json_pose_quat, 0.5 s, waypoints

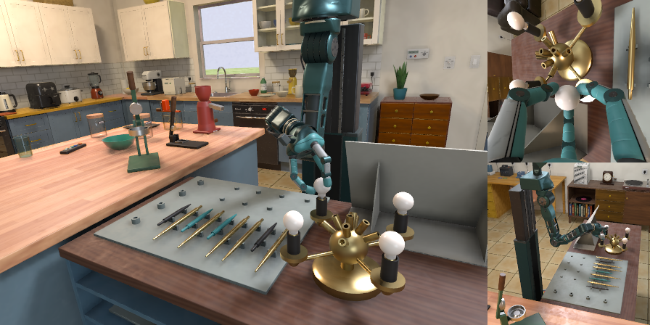R 491 132 172, 38 51 -77, -47 -62 -63, 35, tips 0 -27 152, 21 12 152, -23 13 152. Base. Camera 1201 335 481, -82 -48 -31, -49 87 -6
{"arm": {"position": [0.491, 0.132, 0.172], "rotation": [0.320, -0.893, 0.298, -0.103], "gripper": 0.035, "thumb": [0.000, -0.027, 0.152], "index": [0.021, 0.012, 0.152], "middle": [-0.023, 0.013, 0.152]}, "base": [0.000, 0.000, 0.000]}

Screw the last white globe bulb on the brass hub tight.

{"arm": {"position": [0.488, 0.133, 0.173], "rotation": [0.283, -0.783, 0.521, -0.188], "gripper": 0.020, "thumb": [0.000, -0.016, 0.148], "index": [0.010, 0.006, 0.147], "middle": [-0.009, 0.006, 0.147]}}
